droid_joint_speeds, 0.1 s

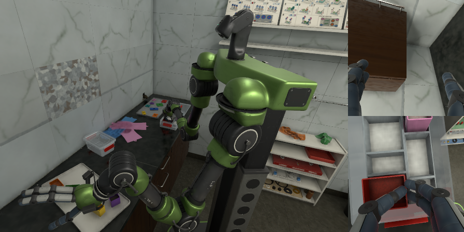R joints 76 10 97 18 -72 120, 206 -741 55, -21 -28 -94, -91 41 8, 0, tips 0 -7 144, 12 6 146, -12 5 146. L joints 15 16 135 4 -109 6, 615 358 400, 96 26 -14, -11 -13 -98, 126, tips 0 75 145, 12 -74 147, -12 -74 147. Torso joints 688. Base. Camera 321 691 866, -9 -88 -46, -100 7 6

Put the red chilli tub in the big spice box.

[0.00, 0.00, 0.00, 0.00, 0.00, 0.00, 1.00, 0.000, -0.071, 0.030, 0.000, 0.070, 0.030, 0.000, 0.070, 0.030, 0.00, 0.00, 0.00, 0.00, 0.00, 0.00, 0.00, 0.000, 0.000, 0.000, 0.000, 0.000, 0.000, 0.000, 0.000, 0.000, 0.000, 0.000, 0.000, 0.00]
